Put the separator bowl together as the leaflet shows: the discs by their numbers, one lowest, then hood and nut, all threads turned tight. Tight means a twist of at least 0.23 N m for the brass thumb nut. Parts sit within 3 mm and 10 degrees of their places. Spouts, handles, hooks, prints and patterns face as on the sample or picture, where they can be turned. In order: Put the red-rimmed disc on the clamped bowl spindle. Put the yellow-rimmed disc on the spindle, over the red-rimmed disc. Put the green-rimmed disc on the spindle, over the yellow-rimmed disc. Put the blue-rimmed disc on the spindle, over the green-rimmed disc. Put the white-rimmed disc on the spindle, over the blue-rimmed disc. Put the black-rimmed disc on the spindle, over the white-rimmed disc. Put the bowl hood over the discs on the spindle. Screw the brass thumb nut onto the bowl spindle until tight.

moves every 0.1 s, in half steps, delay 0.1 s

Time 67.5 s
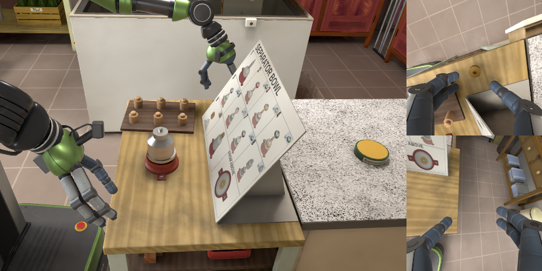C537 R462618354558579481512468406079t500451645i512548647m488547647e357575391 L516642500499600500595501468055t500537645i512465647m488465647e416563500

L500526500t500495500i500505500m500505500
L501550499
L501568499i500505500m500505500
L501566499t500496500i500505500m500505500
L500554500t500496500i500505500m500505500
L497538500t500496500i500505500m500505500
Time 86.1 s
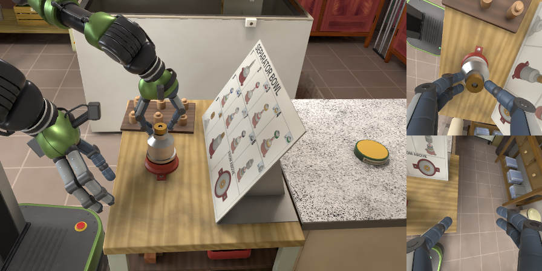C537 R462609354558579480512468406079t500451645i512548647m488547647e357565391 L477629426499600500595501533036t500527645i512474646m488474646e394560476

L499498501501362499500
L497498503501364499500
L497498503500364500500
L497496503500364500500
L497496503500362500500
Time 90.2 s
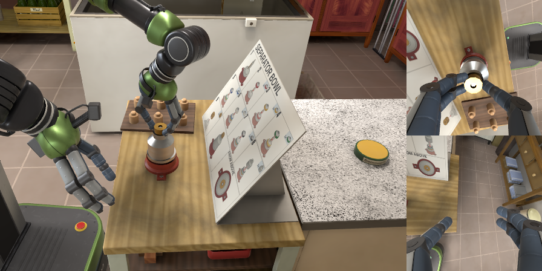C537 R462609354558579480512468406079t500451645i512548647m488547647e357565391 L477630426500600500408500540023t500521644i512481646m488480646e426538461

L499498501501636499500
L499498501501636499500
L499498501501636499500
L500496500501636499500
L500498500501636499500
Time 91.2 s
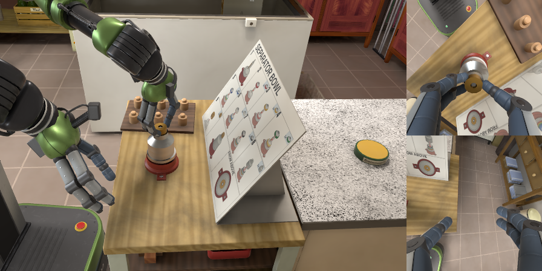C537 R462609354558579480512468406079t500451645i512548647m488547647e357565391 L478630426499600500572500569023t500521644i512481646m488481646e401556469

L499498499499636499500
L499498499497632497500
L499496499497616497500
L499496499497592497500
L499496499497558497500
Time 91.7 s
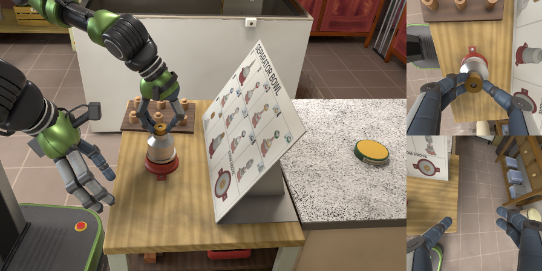C537 R462609354558579480512468406079t500451645i512548647m488547647e357565391 L478630426499600501598501480023t500521644i512481646m488481646e392562480

hold
hold
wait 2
Lt500490497i500507498m500506498
L499498499499496499500t500497499i500503499m500502499
L499498499499484499500t500501500i500499500m500499500
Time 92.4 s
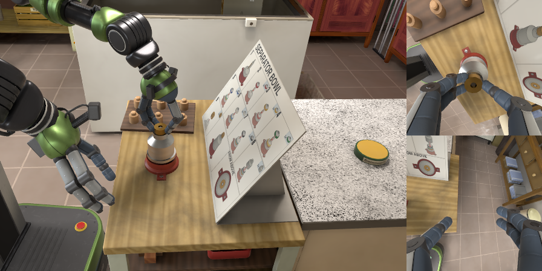C537 R462609354558579480512468406079t500451645i512548647m488547647e357565391 L478630426500600500590500456023t500521644i512481646m488480646e391562482

L497498500499468499500t500502500i500498500m500498500
L497498500500436500500t500504500i500497500m500497500
L497498500500406500500t500504500i500496500m500496500
L499498501500382500500
L500498503500370500500i500496500m500497500
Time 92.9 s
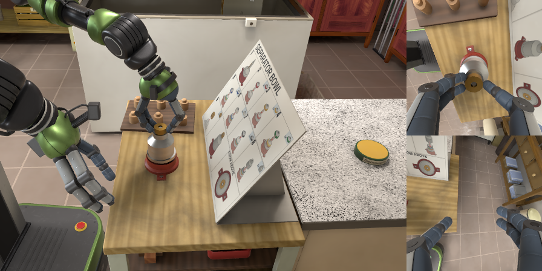C537 R462609354558579480512468406079t500451645i512548647m488547647e357565391 L478630426500600500599500486031t500525645i512477647m488477646e392562480

L500498503501366499500t500502500
L500498503501364499500t500502501
L499498501501364499500m500499501
L499498501501364499500
L497498503500364500500
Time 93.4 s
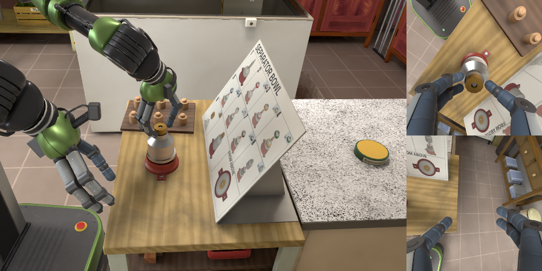C537 R462609354558579480512468406079t500451645i512548647m488547647e357565391 L478630426500600500568500574037t500528645i512474647m488474646e402556469

L497498503500364500500
L497496503500364500500
L497496503501364501500
L497496503501364501500
L497496503501364501500
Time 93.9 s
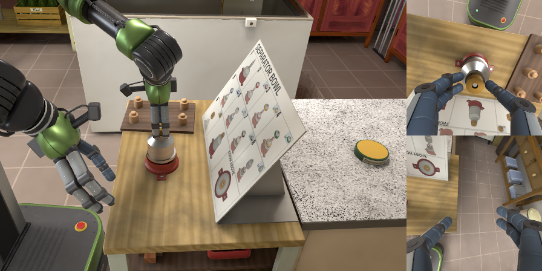C537 R462609354558579480512468406079t500451645i512548647m488547647e357565391 L477630426501600500474500597038t500528646i512473647m488473647e418543459

L497496503500364500500
L497496503500364500500
L496498504499364501500
L497498503499364501500
L497498503497364500500
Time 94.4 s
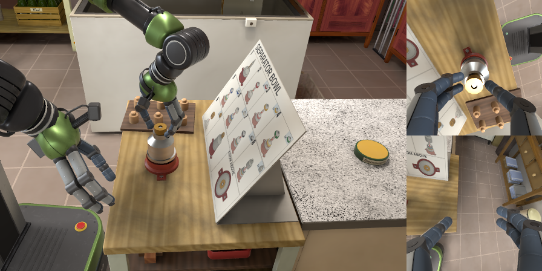C537 R462609354558579480512468406079t500451645i512548647m488547647e356565391 L477630426500600501405500530038t500528646i512473647m488473647e427537461

L499498501499364499500
L497498503499364499500
L496498501499364501500
L496498501499364501500
L499498501497364500500
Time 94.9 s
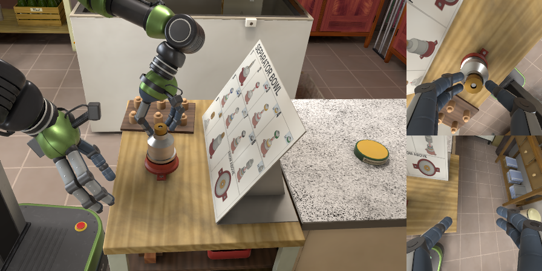C537 R462609354558579480512468406079t500451645i512548647m488547647e356565391 L477630425500600501423501436038t500528646i512473647m488473647e416550474

L499498501499366499500
L499500501499366499500
L497498500499382499500
L497498500499402499500
L499498499499436499500
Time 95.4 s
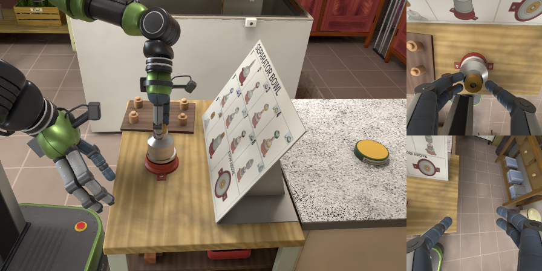C537 R462609354558579480512468406079t500451645i512548647m488547647e357565391 L478630426499600500510500401038t500528646i512473647m488473647e400560482

hold
hold
hold
hold
hold
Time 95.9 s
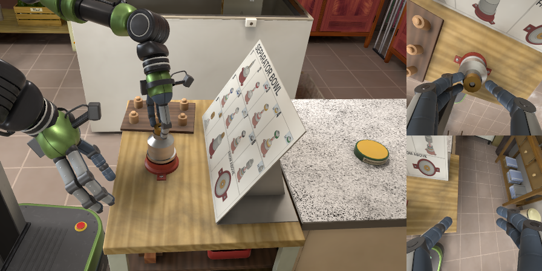C537 R462609354558579480512468406079t500451645i512548647m488547647e357565391 L478630425500600500537500407038t500528646i512473647m488473647e396561483

L497498503
Lt500495500i500505500m500506500
hold
L499500501500502500500t500495500i500505500m500506500
L499500501500506500500t500495500i500505500m500506500
L499498501500514500500t500495500i500501500m500501500
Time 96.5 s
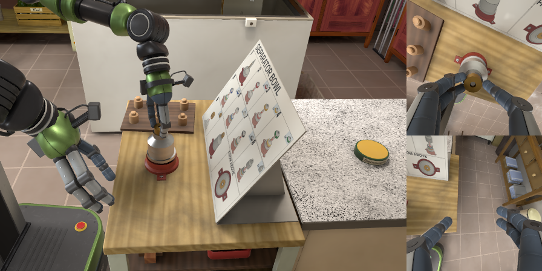C537 R462609354558579480512468406079t500451645i512548647m488547647e357565391 L478630425500600500537500407028t500523646i512477647m488478647e396561483

L499498501500532500500t500495500m500501499
L499498501500558500500t500496499i500504499m500505499
L497500500500590500500t500484493i500514495m500515495
L497500500500618500500t500474486i500523491m500523491
L499498501499634501500t500469483i500526489m500527488
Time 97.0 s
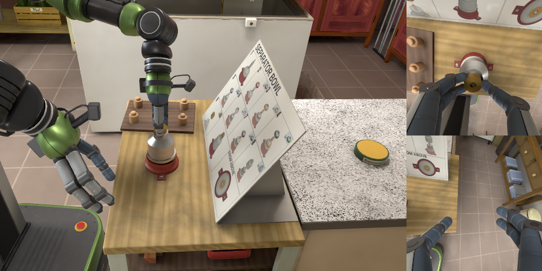C537 R462609354558579480512468406079t500451645i512548647m488547647e357565391 L477630425500600500499500400023t500519645i512479646m488480647e400560482

L499498501499638501500t500471484i500525490
L499498501499640501500
L500498500499640501500
L500498500499640501500
L500498500499640501500
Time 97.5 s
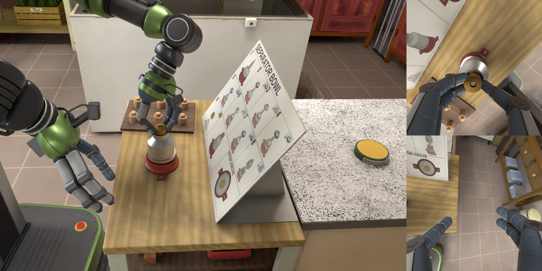C537 R462609354558579480512468406079t500451645i512548647m488547647e357565391 L477630426500600501415501447022t500519644i512480646m488480647e416550473

L500498500499642501500
L499498499500642503500
L499498499500642503500
L499498499501642501500
L499498499501642501500
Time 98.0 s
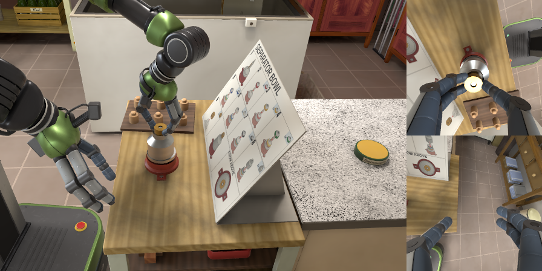C537 R462609355558579480512468406079t500451645i512548647m488547647e357565391 L477630426500600500410500544022t500520644i512481646m488481647e427538461

L497498497501642501500
L497498497501642501500i500522491m500525489
L496498498501642501500
L496498498501642499500
L496498498501638499500
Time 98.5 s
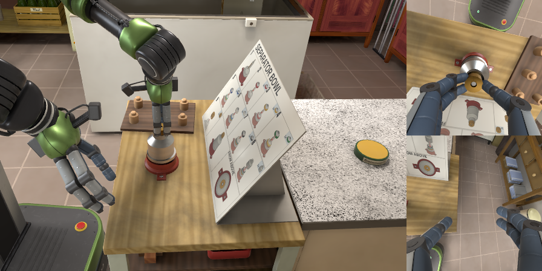C537 R462609354558579480512468406079t500451645i512548647m488547647e356565391 L478630426500600499491501600022t500520645i512481646m488481647e417544459

L496498498503628497500
L496498498504614499500
L494498500504594499500
L491498502503576500500
L490498507503560500500i500524491m500520490
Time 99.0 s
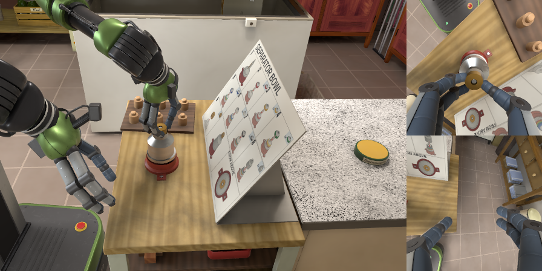C537 R463609354558579480512468406079t500451645i512548647m488547647e356565391 L479630425500600499567500574020t500519644i512479646m488486646e403555468

L488498508503544500500
Li500525491m500519490
L488498511503514500500
hold
hold
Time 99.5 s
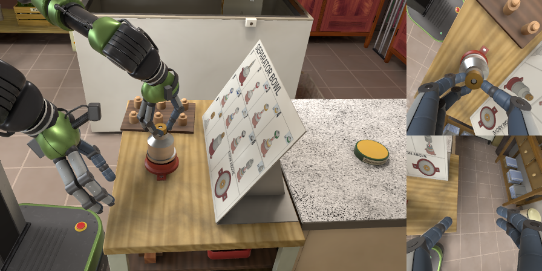C537 R462609354558579480512468406079t500451645i512548647m488547647e356565391 L479630425500600500582500557018t500519644i512479646m488489645e399557471

L490498509t500475488i500522492m500515492
L490498509501498499500t500489496i500510497m500506497
L490498509501486499500t500501500i500499500m500499500
L490498509501472499500t500502500i500498500m500498500
L493498510500456500500t500502500i500497500m500497500
L493498510500446500500t500502500i500496500m500496500
